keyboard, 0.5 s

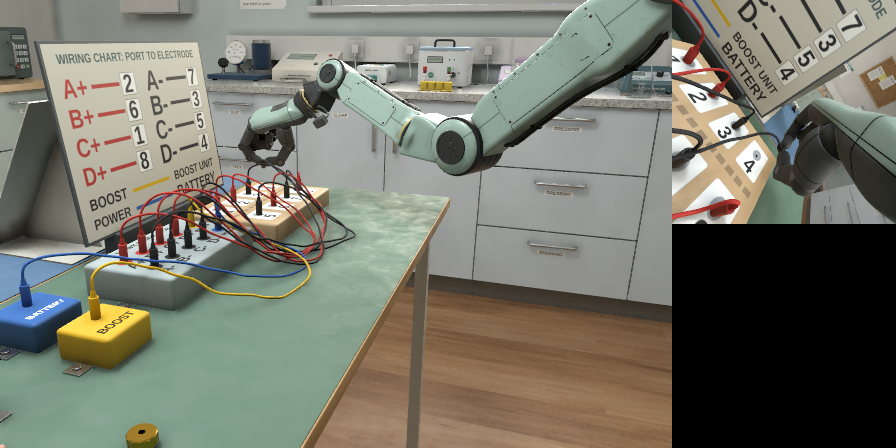R -164 275 1302, -20 93 29, -97 -23 6, 0, tips 22 43 130, 25 67 131, 8 54 75, -14 52 67. Base. Camera 1084, 0 30 95, 100 -1 0

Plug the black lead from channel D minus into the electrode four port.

> d2 f2 s7 k22 e12 j6
